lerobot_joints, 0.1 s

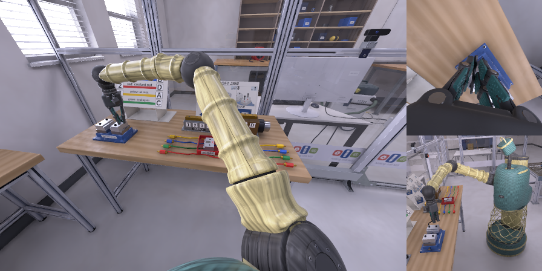R joints 122 21 51 64 128 83 47, 930 -175 130, 0 -1 -100, 29 96 -1, 13. Torso joints 413. Base. Head -42 34. Camera 115 -62 480, 62 -55 -56, -67 -74 0
{"j1.pos": 122.1, "j2.pos": 21.2, "j3.pos": 50.6, "j4.pos": 64.4, "j5.pos": 127.7, "j6.pos": 82.7, "j7.pos": 46.9, "grip.pos": 12, "t1.pos": 412.6, "forward.pos": 0.0, "left.pos": 0.0, "turn_left.pos": 0.0, "pan.pos": -42.0, "tilt.pos": 34.0}

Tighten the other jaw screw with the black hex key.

{"j1.pos": 121.9, "j2.pos": 18.9, "j3.pos": 49.5, "j4.pos": 62.6, "j5.pos": 130.2, "j6.pos": 82.0, "j7.pos": 59.1, "grip.pos": 0, "t1.pos": 412.4, "forward.pos": 0.0, "left.pos": 0.0, "turn_left.pos": 0.0, "pan.pos": -42.0, "tilt.pos": 34.0}
